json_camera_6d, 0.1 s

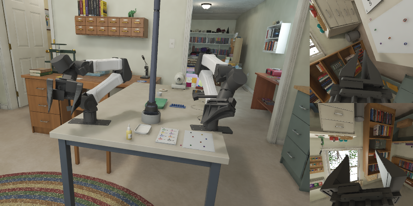R -356 31 752, 14 64 -75, 94 16 31, 75. L 192 76 781, -47 80 -38, 60 60 53, 14. Camera 391, 5 -96 -29
{"right": {"position": [-0.356, 0.031, 0.752], "rotation": [-0.314, 0.751, 0.580, 0.939, 0.157, 0.305], "gripper": 0.075}, "left": {"position": [0.192, 0.076, 0.781], "rotation": [-0.655, -0.018, 0.755, 0.596, 0.603, 0.531], "gripper": 0.014}}

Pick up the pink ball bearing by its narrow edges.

{"right": {"position": [-0.356, 0.031, 0.752], "rotation": [-0.314, 0.751, 0.580, 0.939, 0.157, 0.305], "gripper": 0.075}, "left": {"position": [0.186, 0.076, 0.785], "rotation": [-0.508, 0.051, 0.860, 0.707, 0.595, 0.382], "gripper": 0.014}}
